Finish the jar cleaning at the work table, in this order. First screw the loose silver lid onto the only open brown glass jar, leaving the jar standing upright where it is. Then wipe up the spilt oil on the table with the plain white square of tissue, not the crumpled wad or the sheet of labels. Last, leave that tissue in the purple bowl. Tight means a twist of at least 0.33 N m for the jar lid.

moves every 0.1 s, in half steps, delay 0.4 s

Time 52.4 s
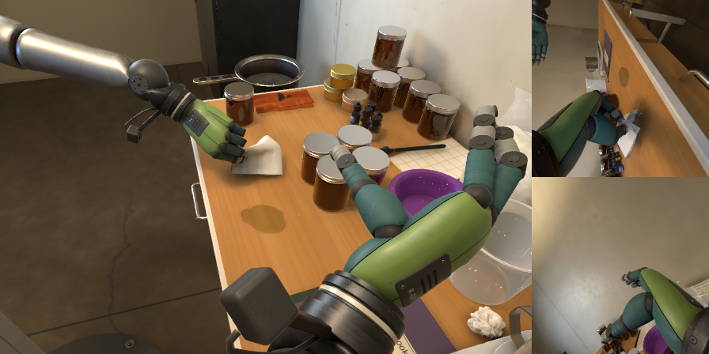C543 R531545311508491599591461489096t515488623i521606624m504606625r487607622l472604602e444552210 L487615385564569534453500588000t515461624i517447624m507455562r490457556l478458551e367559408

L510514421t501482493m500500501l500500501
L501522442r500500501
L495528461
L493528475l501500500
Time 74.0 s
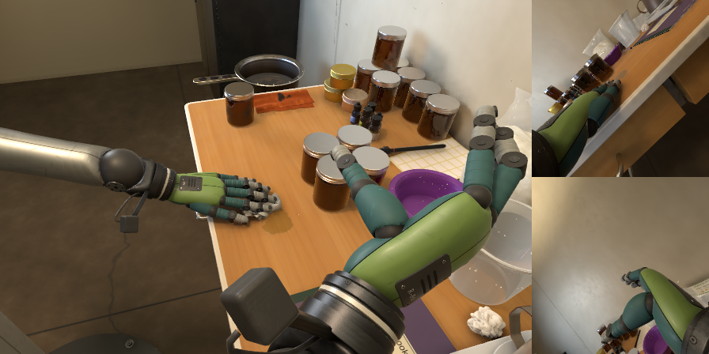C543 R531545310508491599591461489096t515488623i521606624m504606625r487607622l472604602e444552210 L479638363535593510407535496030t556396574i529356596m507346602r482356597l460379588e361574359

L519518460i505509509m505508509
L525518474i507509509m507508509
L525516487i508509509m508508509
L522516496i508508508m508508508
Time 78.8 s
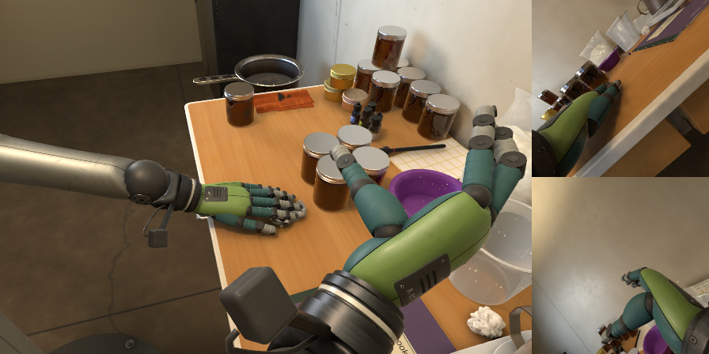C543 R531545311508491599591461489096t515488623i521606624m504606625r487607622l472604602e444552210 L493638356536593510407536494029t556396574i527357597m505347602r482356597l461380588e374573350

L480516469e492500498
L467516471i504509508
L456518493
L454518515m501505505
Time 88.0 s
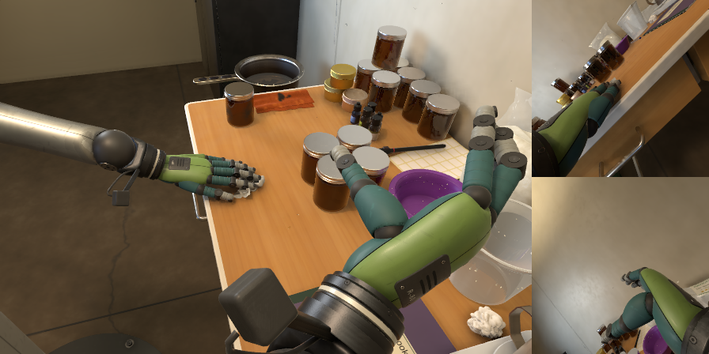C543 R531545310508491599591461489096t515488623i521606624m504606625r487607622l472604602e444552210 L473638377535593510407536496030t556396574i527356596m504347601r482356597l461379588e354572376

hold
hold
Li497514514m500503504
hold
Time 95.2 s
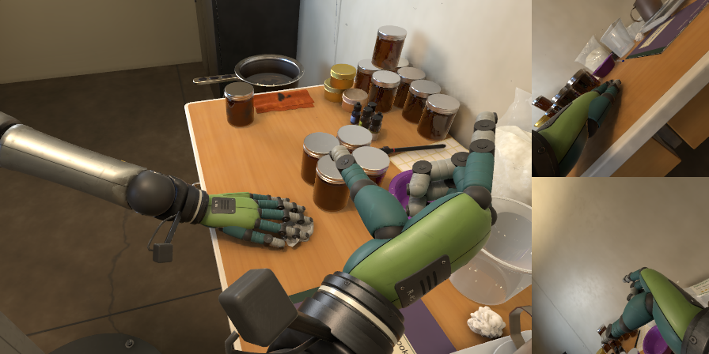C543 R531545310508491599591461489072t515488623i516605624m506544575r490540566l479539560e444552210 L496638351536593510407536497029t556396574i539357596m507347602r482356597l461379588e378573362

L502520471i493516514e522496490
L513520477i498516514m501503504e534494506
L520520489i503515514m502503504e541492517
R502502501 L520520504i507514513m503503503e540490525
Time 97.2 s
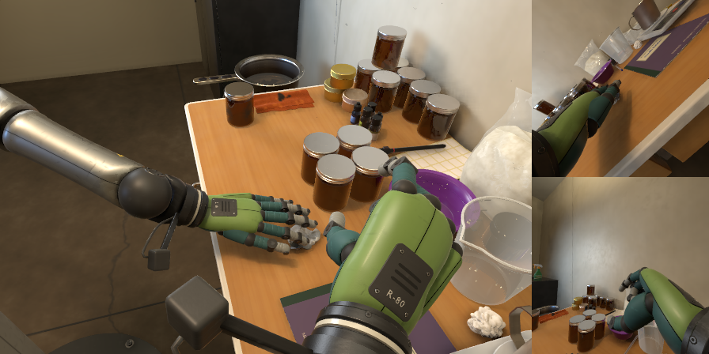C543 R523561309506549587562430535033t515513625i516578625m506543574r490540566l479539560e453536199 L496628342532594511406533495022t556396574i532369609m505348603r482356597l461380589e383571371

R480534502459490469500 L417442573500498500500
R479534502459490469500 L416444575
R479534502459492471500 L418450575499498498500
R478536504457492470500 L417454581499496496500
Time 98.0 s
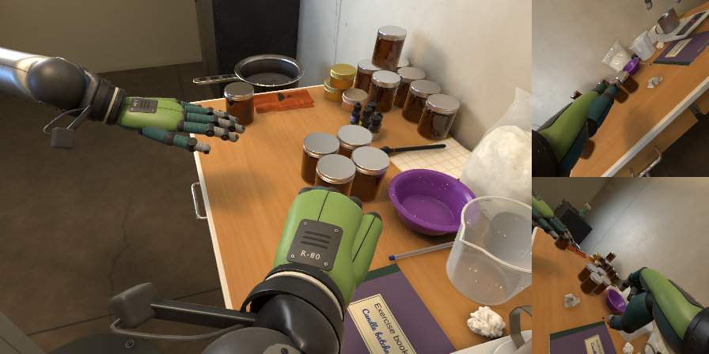C543 R516578309531584545523447582034t515513625i515581625m506544574r490541566l479539560e463521195 L463600370533594510406533494029t556396574i526357596m504347602r482356597l461380589e350563401

R484568581464492474500 L419472586497492489500i500500499
R484568591469494478500 L420474584497490489500
R487566596475494480500 L422474583497490489500
R490562595478496483500 L426476578497492489500i500499500
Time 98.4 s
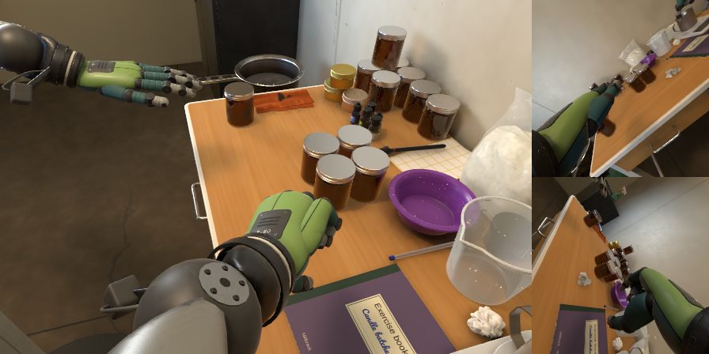C543 R513588313549584522507471596034t515513625i515581625m506544574r490541566l479539560e473517202 L445592388539591511409540488029t556396574i526357597m504347602r482356597l461380589e328548412

R493550577481496486500e514548596 L441482563499494491500i500500501
R494534553488498490500e509526567 L460490542499496496500i500500501
R496518528e502514534 L478494523
R498504508498500499500e499506510 L491498508500498500500
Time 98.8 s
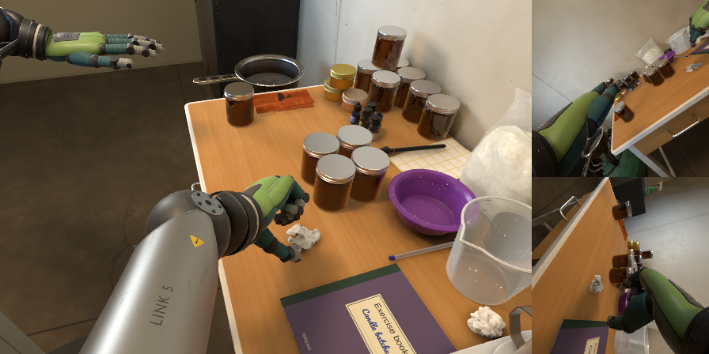C543 R510603332562578506500493600034t515513625i515581625m506544574r490541566l479539560e481533223 L428586407546588512414548481029t556396574i526357596m504347602r482356597l461380589e308529414

hold
R500500500
R501504502t500499500i500501500
R509522505
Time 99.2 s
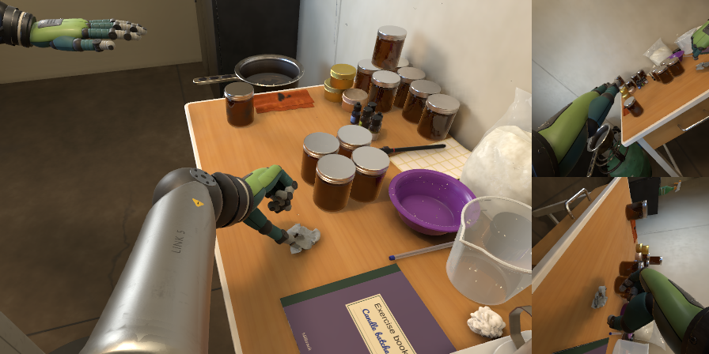C543 R509609342567574501498500600034t515513625i515581625m506544574r490541566l479539560e483540239 L420583414549587512416550479030t556396574i526356597m504347602r482356597l461380588e298522407

R516540509t500498500
R520550510i500501500
R518550510
R513544506
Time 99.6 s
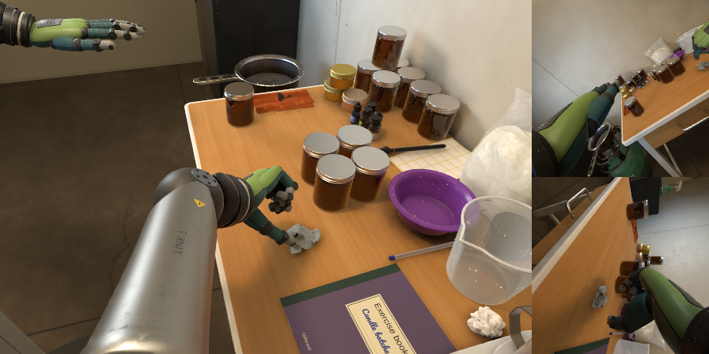C543 R510610342567574501498501600035t515513625i515581625m506544574r490541566l479539560e482541239 L420584414548587512416550479030t556396574i526357597m504347602r482356597l461380588e298522407

R507534504
R502518501
Ri501501500
Rt502501500
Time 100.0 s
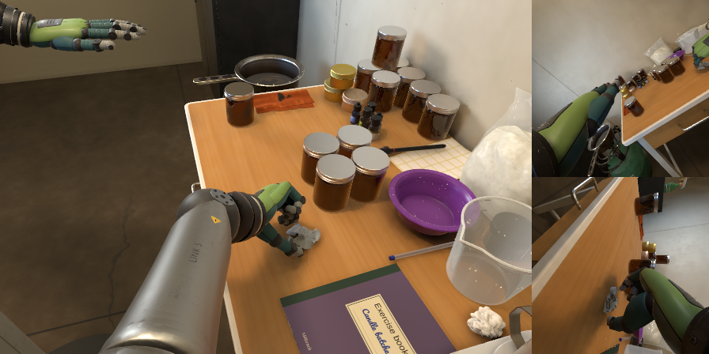C543 R514620344567575501498501600036t515511625i515582625m506544574r490541566l479539560e480545243 L420584414548587512416550479030t556396574i526357597m504347602r482356597l461380588e298522407

Rt503501500i502501501
Rt503503500i502498501
R501506498t502507500i502492500r500500499
Rt503523497i503477496m500500497r500500497l500500498
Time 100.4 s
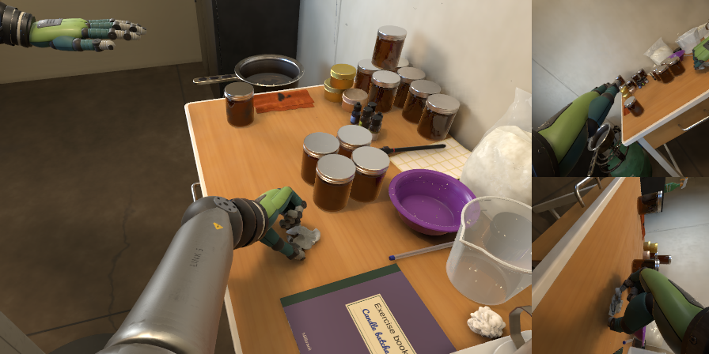C543 R514623345567574501498500600037t513511624i513581625m506544574r490541566l479539560e479547245 L420583414548587512416550479030t556396574i526357597m504347602r482356597l461380588e298522407

R501504496t504536491i505464490l500500497
R499504496t504533491i505467490m500500497r500500497
Rt503517495i503484495m500500497r500500497l501500497
R500500500t501505500i500496501l500500498
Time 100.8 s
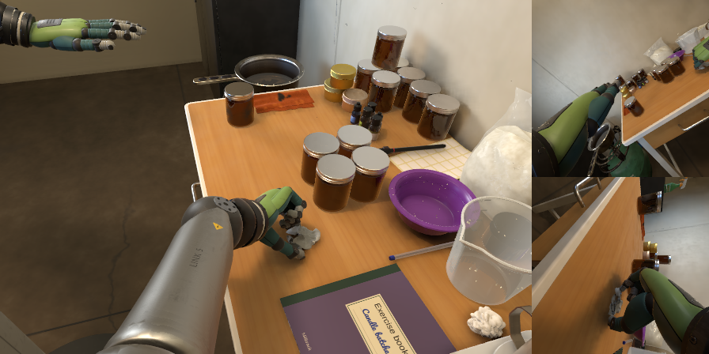C543 R514622345567574501498500600033t513514624i514580625m506544574r490540566l479539560e479547245 L420584414548587512416550479030t556396574i526357597m504347602r482356597l461380588e298522407

Rt501500501i500501502m500500499r500500499l500500499
Rt500491503i498511504m500500502r500500502l500500502
Rt500485503i498518504m500499504r500501504l500500503
Rt500483503i498520504
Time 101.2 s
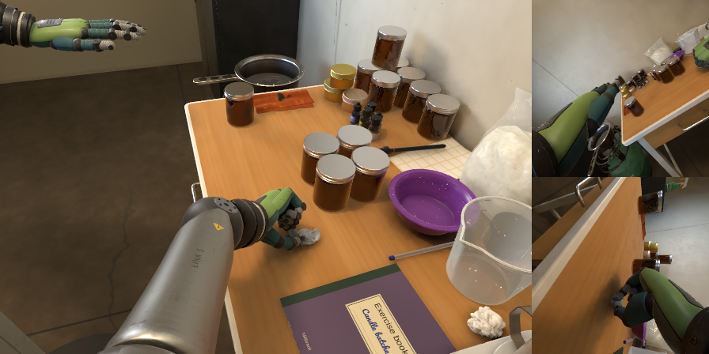C543 R514623345567574501498500600000t515539620i517553620m506544570r490540562l479539556e479547245 L420584414548587512416550479030t556396574i526357597m504347602r482356597l461380588e298522407

Rt500486502i498518503m500500502r500500502l500500502
Rt500490501i499514502m500501502r500499501
Ri500511501
R500502500t501503501i500501501
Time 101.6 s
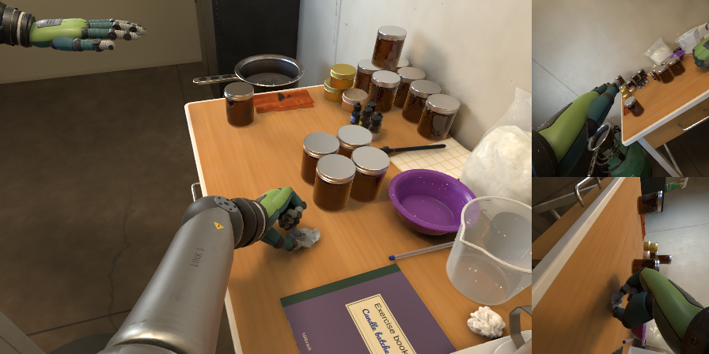C543 R514622345567574501498500600008t515529623i516562623m506543572r490541564l479539558e479547245 L420584414548587512416550479030t556396574i526357597m504347602r482356597l461380588e298522407

Rt501511499i501493499
Rt503526494i503478495m500500497r500501498l501500498
Rt504537487i505465488r500500497
R499502498t505535484i506466485m500500497r500500497l501500497
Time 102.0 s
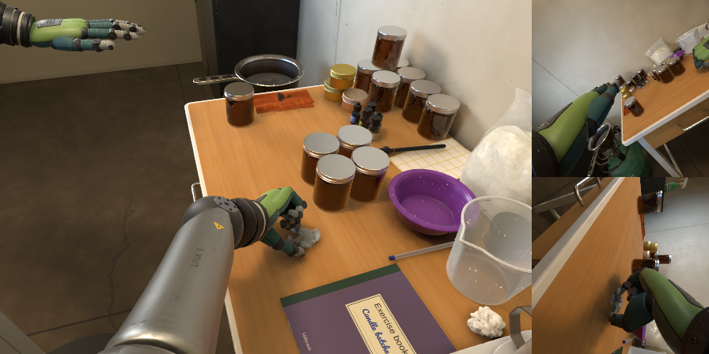C543 R514622345567574501498500600027t514518625i514575625m506544574r490540566l478539559e479547245 L420584414548587512416550479030t556396574i526357597m504347602r482356597l461380588e298522407

Rt503521491i504481491m500500497r500500497
R500502500t501514495i502487495m500500497r500500497l501500498
Rt501507499i501493499m500500497r500500497l500500498
Rt500502500i500498500m500500497r500500497l500500498
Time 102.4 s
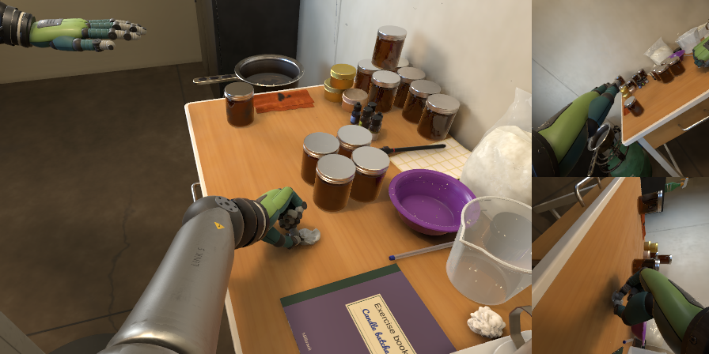C543 R514623345567574501498500600000t516541620i517555621m506544572r490540564l479539557e479547245 L420584414548587512416550479030t556396574i526357597m504347602r482356597l461380588e298522407

Rt500502500i500498500m500500497l500500498
Rm500500497r500501497l500501498
Rt500504500i500497500m500500497l500501498
Rt501508498i501494498m500500497
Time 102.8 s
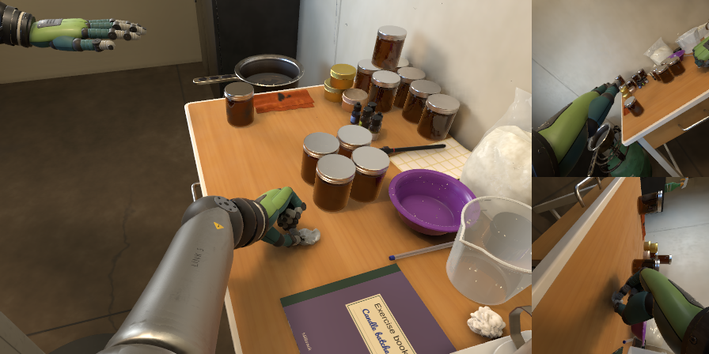C543 R514622345567574501498500600000t516541621i517555622m507544568r490540560l479539554e479547245 L420584414548587512416550479030t556396574i526357597m504347602r482356597l461380588e298522407

R501502498t502519492i503483493m500500499r499502500l500501500
Rt504530484i506472485r499502500l500501500
Ri506471484m500501500r499502499
Rt504531483m500501499l500501499
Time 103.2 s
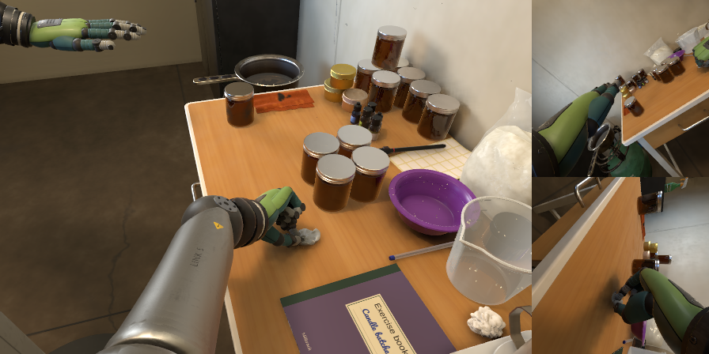C543 R514622345567574501498500600000t516541622i517555623m507544565r491541557l479540552e479547245 L420584414548587512416550479030t556396574i526357597m504347602r482356597l461380588e298522407

Rt505531483i506471483
Rt508522489i504479488
Rt508508497i501495498m500500499r500501499l500500499
Rt507501501i499502502m500500498r500501498
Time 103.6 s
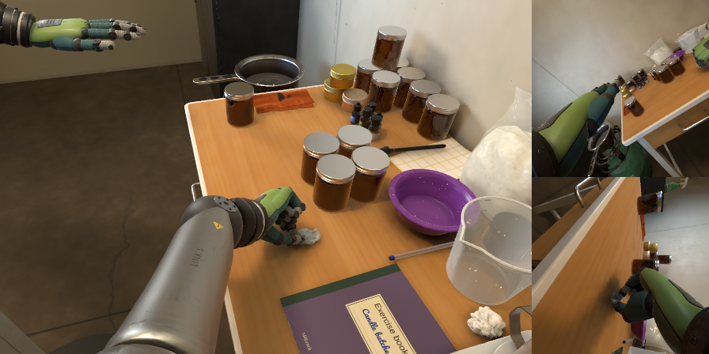C543 R514622345567574501498500600000t512545621i517552623m507545564r490543557l478541552e479547245 L420584414548587512416550479030t556396574i526357597m504347602r482356597l461380588e298522407

Ri499502502m500500499
Ri500501501r500500499
hold
Rr500500501
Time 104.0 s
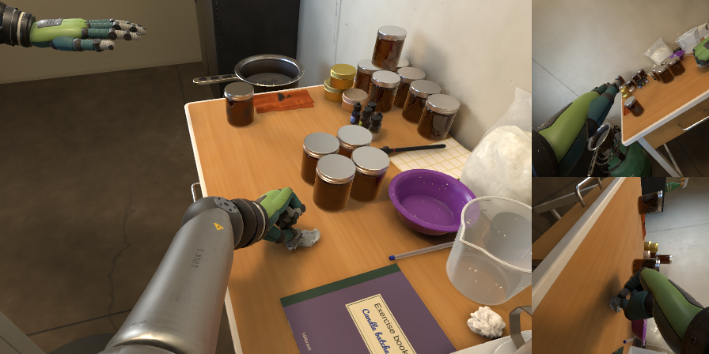C543 R514623345567575501498501600000t509553618i519541618m507546563r490543556l478542551e479547245 L420584414548587512416550479030t556396574i526357597m504347602r482356597l461380588e298522407

R500486500i500499500
R502466501
R509448499
R516440496t508507498i501495497l501500501
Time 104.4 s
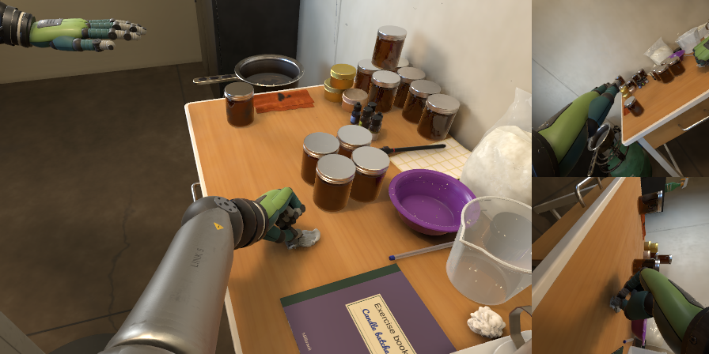C543 R514622345567574501498501600000t509552618i519543620m507546562r490543555l478542550e479547245 L420584414548587512416550479030t556396574i526357597m504347602r482356597l461380588e298522407

R518442495t506487506i497513505m500498506r500498505l501498505
R514462496t506491506i497509506m499498512r500497510l501497509
Ri497509505
Ri499505503
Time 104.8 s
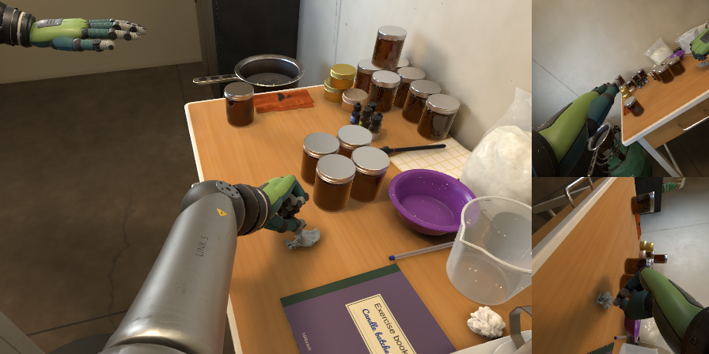C543 R515614344567574501498500600000t509552618i519543620m507546562r490544556l478542550e481543243 L420584414548587512416550479030t556396574i526357597m504347602r482356597l461380588e298522407

Rt508500501i500499500m500500501r500500501l501500500
R500500500t507494502i500505501l501500500
Rt506494502i500505502
Rt505499501i501502501
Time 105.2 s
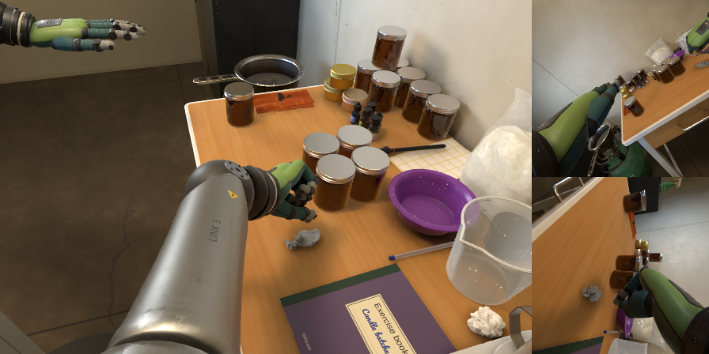C543 R518607344567575501498501600000t508549622i518546624m506543573r490541565l479539559e484539241 L420584414548587512416550479030t556396574i526357597m504347602r482356597l461380588e298522407

Rt504497502i501503502m500500501
Rt504483504i500517504m500501513
Rt502465505i502539505m499513535
Rt502449502i505552502m499543548
